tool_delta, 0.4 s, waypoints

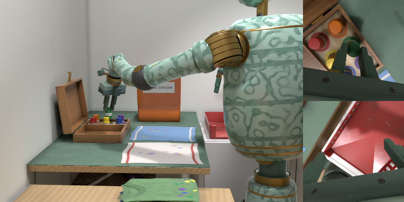R 339 244 1929, -18 97 18, 70 0 71, 110. L -188 307 1793, -22 94 26, 80 1 60, 23. Base. Camera 399, 0 15 99, 100 0 0

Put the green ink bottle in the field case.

R500500500 L496498504500500500477
